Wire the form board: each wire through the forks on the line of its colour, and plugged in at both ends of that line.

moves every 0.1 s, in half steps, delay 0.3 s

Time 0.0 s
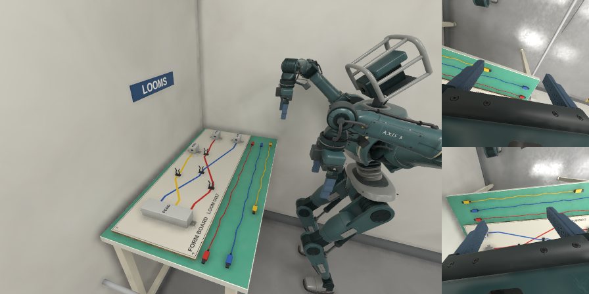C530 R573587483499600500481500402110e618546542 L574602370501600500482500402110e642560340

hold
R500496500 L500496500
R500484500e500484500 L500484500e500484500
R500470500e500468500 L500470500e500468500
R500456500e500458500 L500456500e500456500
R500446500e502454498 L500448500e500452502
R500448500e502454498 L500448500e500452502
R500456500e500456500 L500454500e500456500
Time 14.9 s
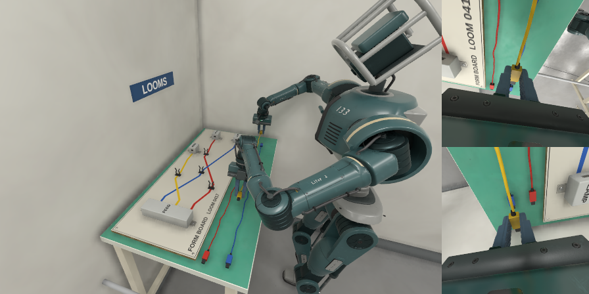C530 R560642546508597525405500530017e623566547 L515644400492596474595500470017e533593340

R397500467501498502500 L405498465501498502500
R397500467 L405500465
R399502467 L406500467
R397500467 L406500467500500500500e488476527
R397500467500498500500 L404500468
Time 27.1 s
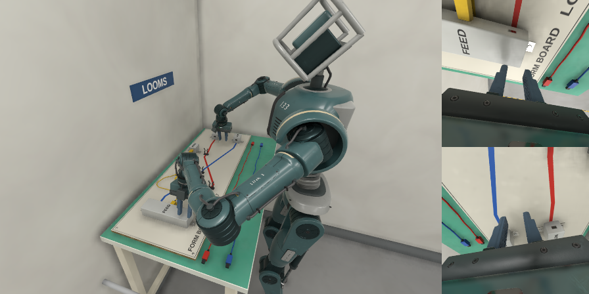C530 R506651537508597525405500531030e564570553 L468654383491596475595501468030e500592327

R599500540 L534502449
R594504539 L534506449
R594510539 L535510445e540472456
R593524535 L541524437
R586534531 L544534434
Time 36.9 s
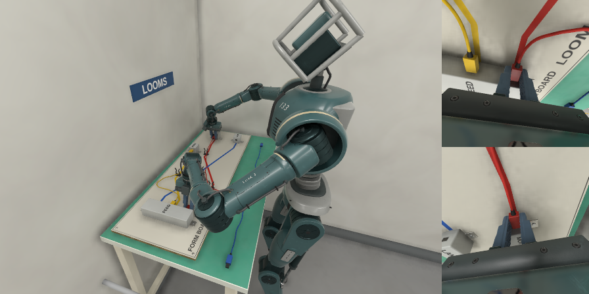C530 R488663564508597524405500531017e552579547 L467665401491596474595501468017e496603345

hold
L501500504
hold
R499482498 L501482502500500500503
R503450495 L504448501
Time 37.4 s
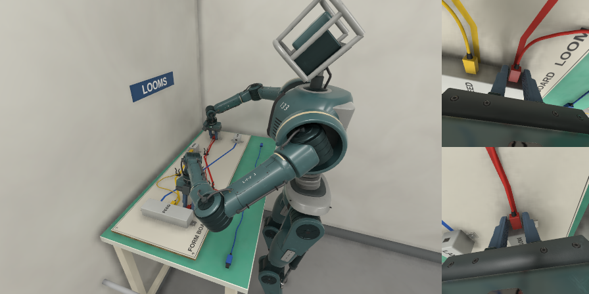C530 R488663563508597525405500531027e552579547 L468665402491596474595501468027e496604345

R523436493500500500503 L513436489
R555454489 L528454470
R584476488 L541478449e516484445
R603490486 L547494437
R613498485 L552500431500498500500
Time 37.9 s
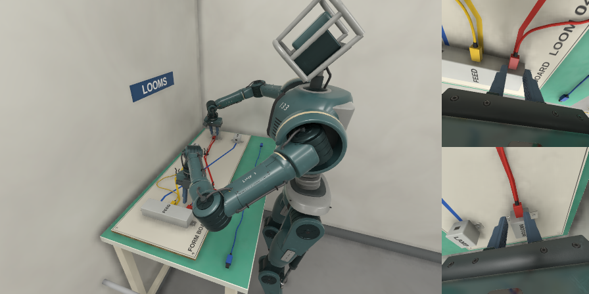C530 R493653561508597525405500531030e559574551 L470655400491596474595501468030e495601341

R615502484497498499500 L553500430
R615502484 L553500429
R613500485 L551502429
R612500483 L552502431
R615500484 L552500431501498497500
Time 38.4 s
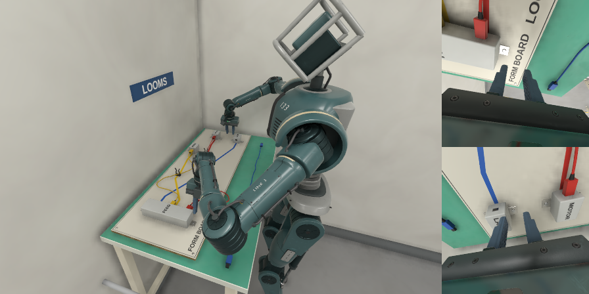C530 R522652558508597524405500530030e587571557 L484654382491596475595501469030e505597322

R613502485500498500500 L553502429
R613504485e605484468 L555506428
R608514484e597486463 L557518427
R605530486e582486461 L557532423
R578532488e552488471 L546532439
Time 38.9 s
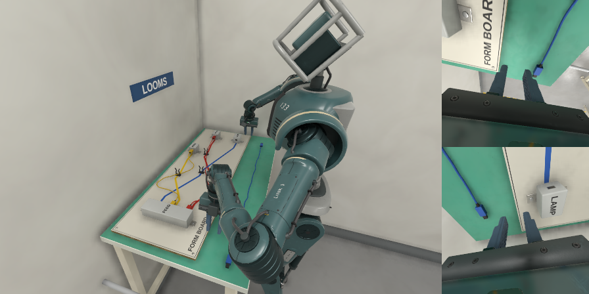C530 R549652555507597525404499529030e609567554 L497654365492597475595500470030e517590308

R538518494 L522518470
L505506494500500500500
R499500503 L498500501
hold
hold
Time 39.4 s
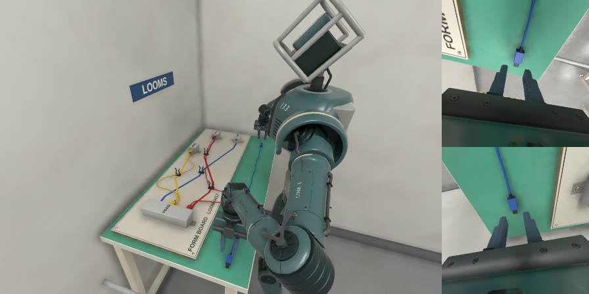C530 R569657552507597525404500529030e627564546 L508660351492597476595500470030e531579298

R503530497500502500500 L504530501
R507558496 L506556500
R505560496500502500500 L506558500500502500500
R501542497 L504542499
R501528497 L502528499
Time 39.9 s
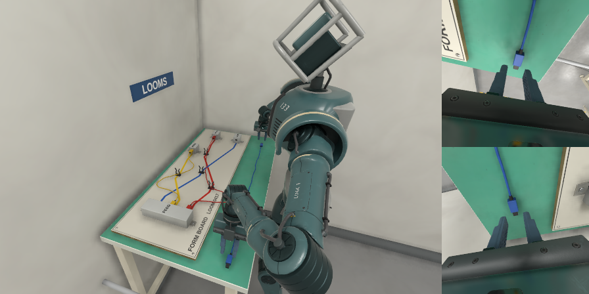C530 R569661552508597525405500530030e626564547 L509664351492597475595500470030e530580298

R499520498 L500520500
R500512500
Re492496502 L501508502
R500500500
hold
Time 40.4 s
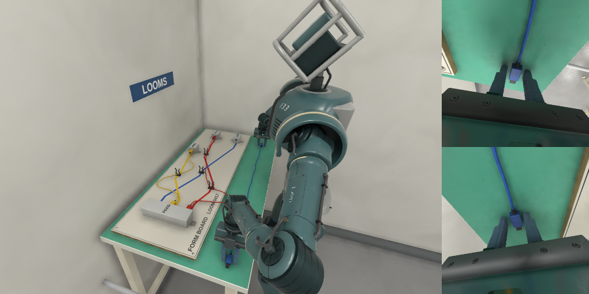C530 R569671551508597525405500530030e619566551 L509672351492597475595500469030e529585299

hold
R500500500499500498470 L501508502500500500470
hold
L499508503503500501500
hold
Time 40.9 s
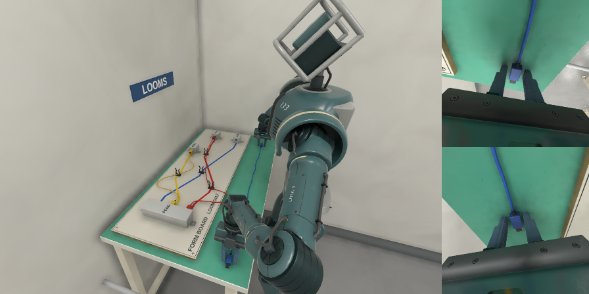C530 R569671551508597525405500530029e617566551 L509672351492596475595500469030e529585300

hold
hold
R487462506 L480472509
R475426512 L468436517
R468412517498500501500 L462416518500498500500
R463416522 L457416522498498501500
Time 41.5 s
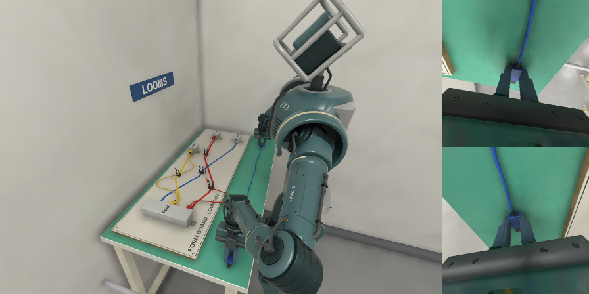C530 R569671552508597524405501530017e619565551 L510672351492596474595499469017e529585300

R452422528 L444420528498500501500e466494517
R441430531 L431428535
R431444539 L418442539500502500500
R425460543 L411458545
R420478544501502502500 L406476549500502500500
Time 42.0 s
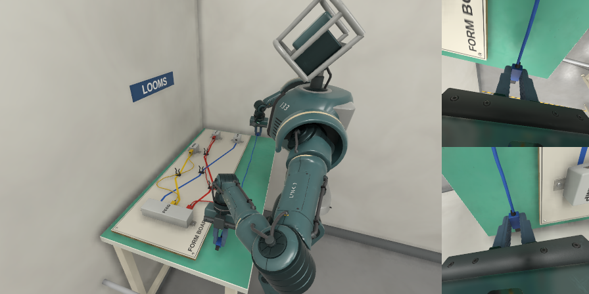C530 R559648557508597523405500531017e622564549 L497651358491596475595501469017e522582302

R416492546503504501500 L401490551498504501500
R414500546 L397498552
R413502544500502500500 L399500551500502500500e442514569
R416502546500502500500 L399500551e445506572
R416502546 L399500551501504502500e450504575
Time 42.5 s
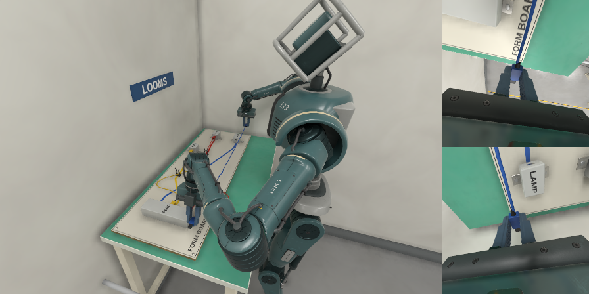C530 R540641567508597523405500532017e608567555 L474643368491596475595500467017e509588314

R425506541503502501500 L410508546e459504570
R439512532 L428514538501502502500
R463524516e453506498 L457526524
R485536499e472506498 L484536516
R496538487e485508499 L498542513
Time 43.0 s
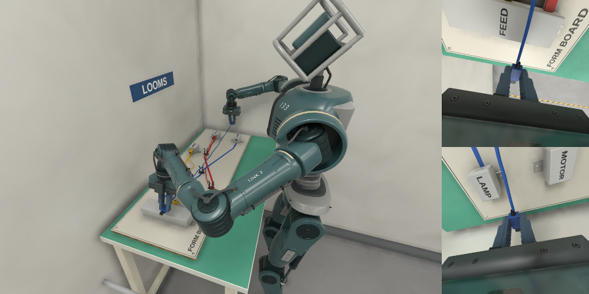C530 R518642578509597523406501534017e586570557 L448644382491596475594500465017e495590333

R502538479e496506499 L500540521
R504530461 L494532540
R510520438498500501500 L486522561
R515510415498498501500 L479510586500498500500
R519504402 L476504602
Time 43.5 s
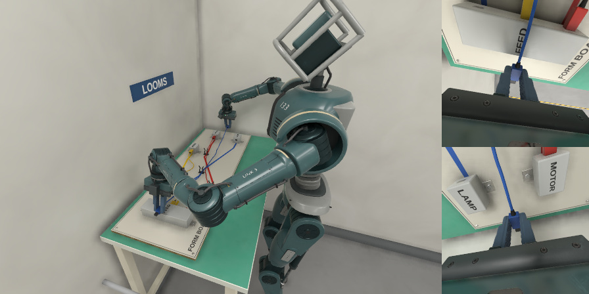C530 R513650578509597524406500534017e579572556 L442652387490596475594500465017e492594341

R521502395499496498500 L474500609500498500500
R520504399 L475504605500496500500e494484619
R518514419 L478514583
R513528441 L483526560
R510542472 L488542529503500501500
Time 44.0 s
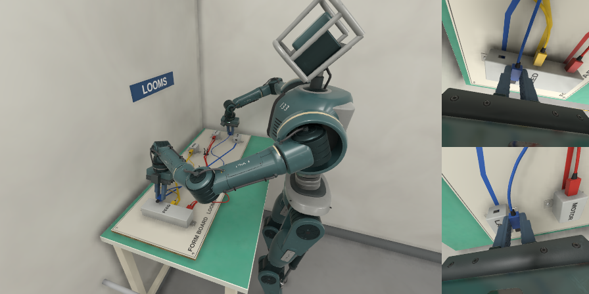C530 R517653556508597524405499532017e581573557 L437656410491596474594499467017e488595365

R505548494498498501500 L494550506
R503534503 L496536495
L499512498
hold
hold
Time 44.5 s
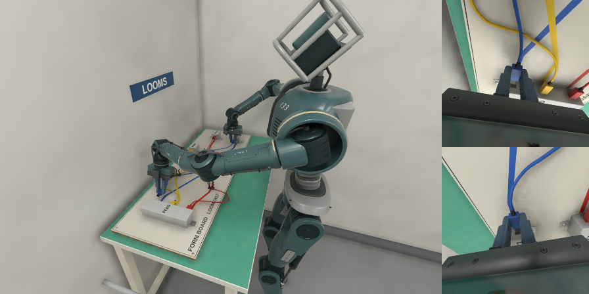C530 R520661543508597524405500532017e578576556 L433664423491596474595500468017e489595385

R509498514 L500496481498500501500
R517496526502500499500 L499492465
R516498524 L500496466498500501500
R509504516 L498502480
R504508513 L496506489
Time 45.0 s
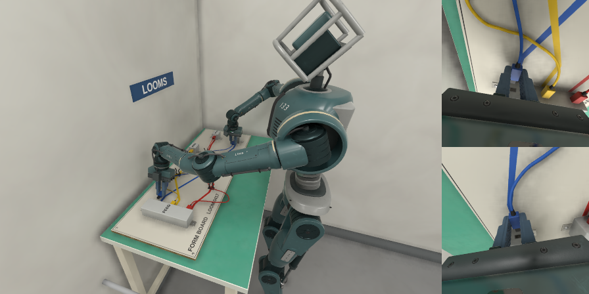C530 R521663545508597523405500531017e579576556 L432665421491596474595500468017e489596383

R504506513 L496504489
R507502515 L495502485
R505498517 L495500483
R504500520 L495500485
hold
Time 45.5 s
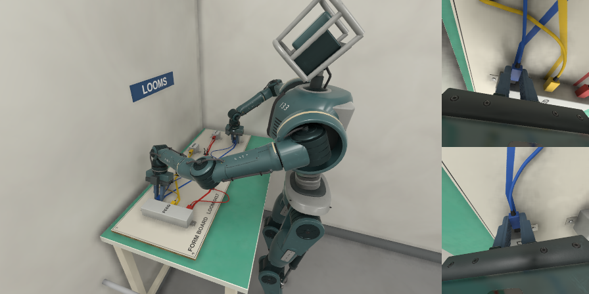C530 R523663549508597524405500531017e582575557 L432665415491596473595500468017e489597378

hold
R505500522 L493500479
R508500533 L489500466
R511500541 L487500460
R512500544 L485500454
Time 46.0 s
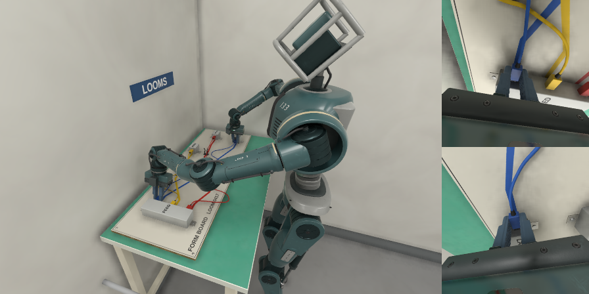C530 R524663550508597523405500531017e584575557 L432665414491596475595501467017e489597376

R512500538 L487500460
R512500536 L488500464
R507500523 L493500477
R501500508 L497500490
R498500501 L499500498e497492511
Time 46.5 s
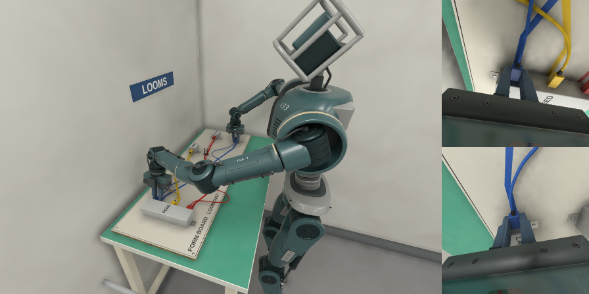C530 R525663552507598520405500531017e585574557 L431665413491597478594501466017e488597373

R496500495 L501500504
R496498493 L504500505
hold
hold
R496498493498500501510 L504500505502500499510
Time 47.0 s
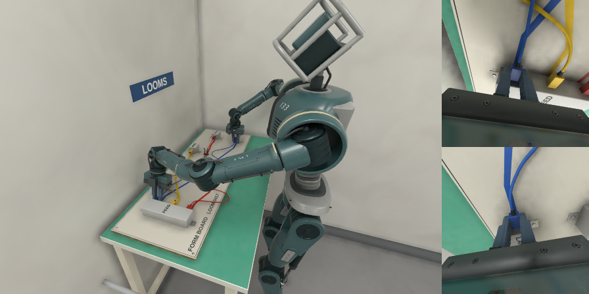C530 R525663552509597524405500532017e584575557 L431665413491596473595500468017e488596376

hold
hold
hold
R501482497 L501480502500500500503
R501446496 L503446503
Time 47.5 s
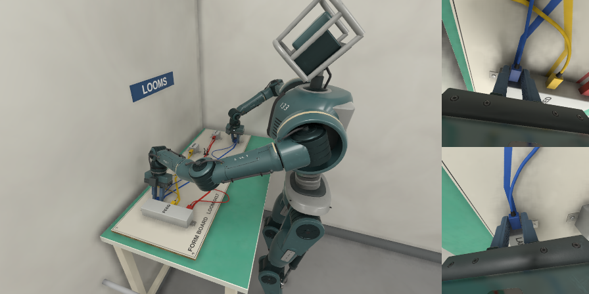C530 R524663551508597524405500532027e583575557 L432665413490596474595501468027e488597375

R510418493500498500512 L515418500500500500509
R527410487 L531410492
R545410484500500500518 L546408485500500500512
R557408480 L557408482e493472439
R550428484 L549428482e492466454
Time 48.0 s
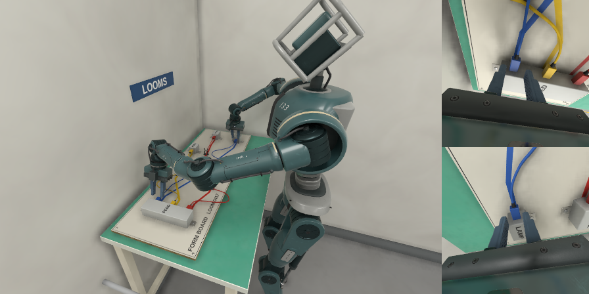C530 R525653550508597524405500531032e587573557 L433656414490596474595501468038e487594372

R525466492 L526466490
R504494499 L506494498
R498502501
R500500500502500499500
hold
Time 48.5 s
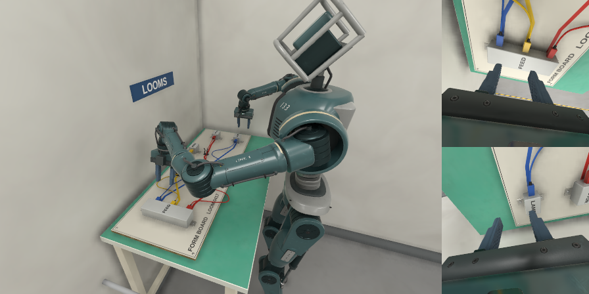C530 R536634546507597524405500531050e602568556 L444636410490596474595501468050e485587359

R500502500500500500500
hold
hold
hold
hold
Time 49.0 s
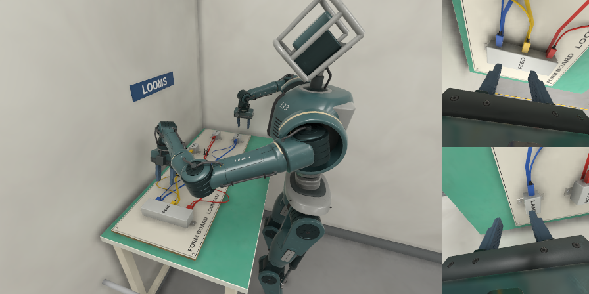C530 R536634546508597524405500531050e601568556 L444636410491596474595500468050e485587359

hold
hold
hold
hold
hold
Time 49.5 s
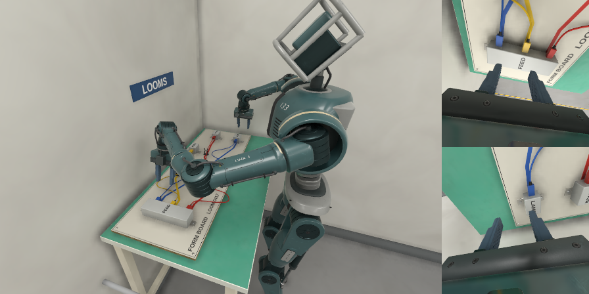C530 R536634546508597524405500531050e602568556 L444636410491596474595500468050e485587359

hold
hold
hold
hold
hold
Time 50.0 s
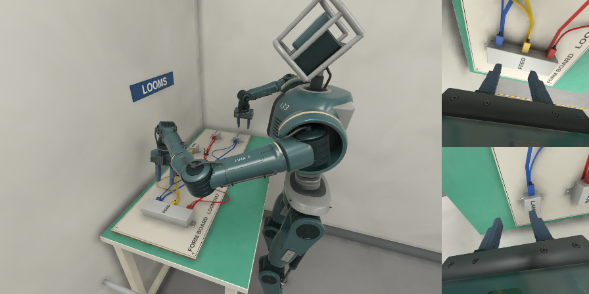C530 R536634546508597524405500531050e602568556 L444636410491596474595500468050e485587359

done
